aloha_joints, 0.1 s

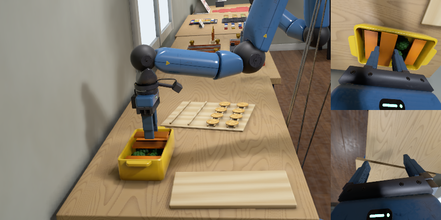R joints 27 -11 132 0 -114 19, 332 -345 160, 11 -6 -99, 72 70 4, 94. L joints 40 16 88 0 -104 -26, 426 505 91, 0 -1 -100, -25 97 -1, 38. Torso joints 830. Base. Camera -137 1526 568, 42 -84 -33, -90 -42 -7
[0.698, 0.278, 1.530, 0.004, -1.816, -0.449, 0.40, 0.474, -0.200, 2.308, -0.002, -1.986, 0.328, 1.00, 0.830, 0.000, 0.000, 0.000]

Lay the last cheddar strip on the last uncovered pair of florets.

[0.763, 0.336, 1.445, 0.003, -1.781, -0.497, 0.39, 0.475, -0.200, 2.308, -0.002, -1.986, 0.327, 1.00, 0.830, 0.000, 0.000, 0.000]
